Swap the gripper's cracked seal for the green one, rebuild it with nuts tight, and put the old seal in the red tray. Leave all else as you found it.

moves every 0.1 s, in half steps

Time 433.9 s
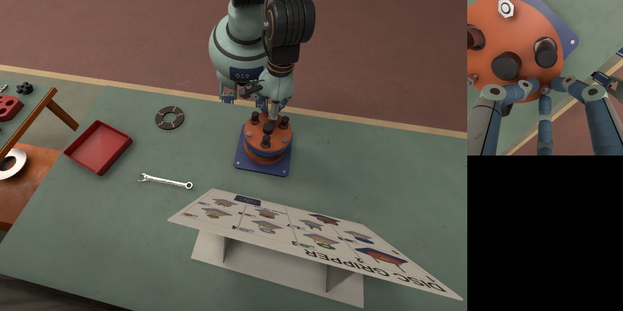C561 R526623347500600499505501600019t500483646i515509647m485509646e515508416

hold
Rt500505500i495497499m504498500
Rt500501500i499499499m501500500
Rt500503498i495497497m505497497
Rt500505497i493496496m507496496
R500500500500508500500
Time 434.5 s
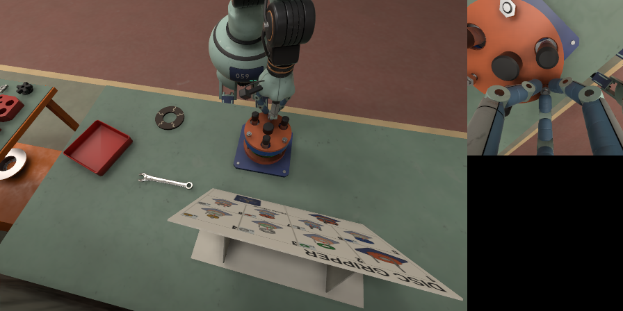C561 R526623347500600499504501600012t500487646i512507647m487507646e515508416

R500500500500544500500m505497497
R500500500500582500500
R500500500500600500500i493497497
R500500500500604500500
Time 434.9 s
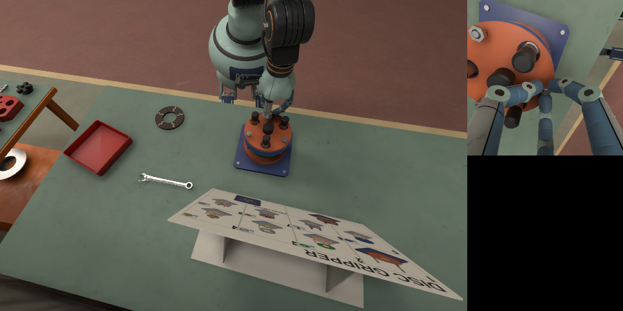C561 R525623347500600499553501585010t500488646i512505646m489508646e515508416

R500500500500604500500
R500500500500604500500
R500500500500606500500
R501498498500604500500t500503499i493499497m503495498
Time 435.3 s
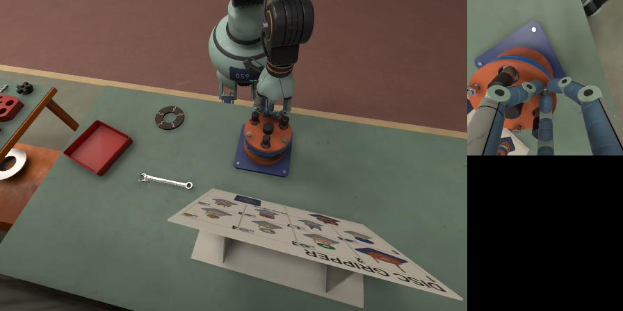C561 R525623347500600499595500531010t500488646i512505646m489508646e515508416

R501500498500602500500
R501500498500604500500
R501500498500604500500
R501500498500604500500
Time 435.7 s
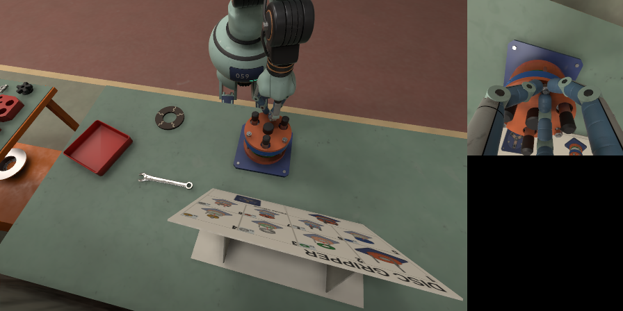C561 R526623347500600499585499447010t500488646i512506646m489506645e515508416

R501500498500606500500
R498500499500606500500
R498500499500602500500
R499500497500604500500
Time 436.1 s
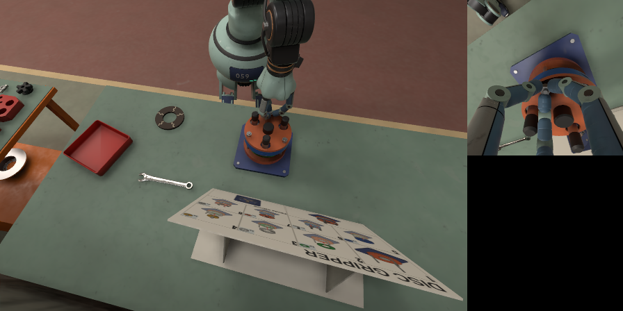C561 R526623347500600499523499403009t500487646i511506646m489506645e515508416

R499500497500604500500t500504498i493499497m503498499
R498500499500604500500
R500500500500606500500
R500500500500604500500
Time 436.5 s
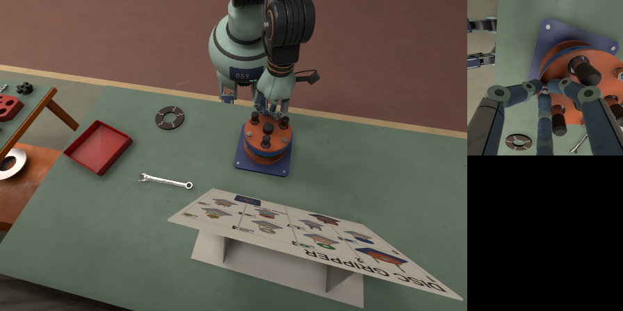C561 R526623347500600499456499410009t500487646i511506646m489506646e515508416

R498500499500604500500
R498500499500604500500
R498500499500606500500
R500500500500604500500t500505497i495497497
